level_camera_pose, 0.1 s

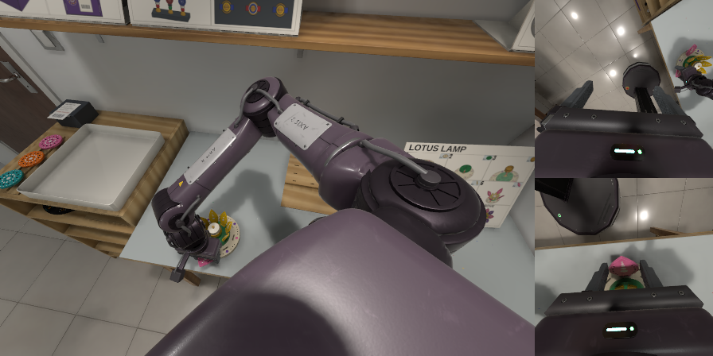R -186 666 183, 0 100 -3, -99 0 16, 56. L -460 294 -8, 0 100 0, 71 0 71, 110. Base. Head -45 54. Camera 715, 0 81 59, 100 0 0
R454667296500600497401500516056 L385573248500600500571500571110 B500500500 E500500

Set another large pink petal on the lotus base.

R454666296499600497401500516065
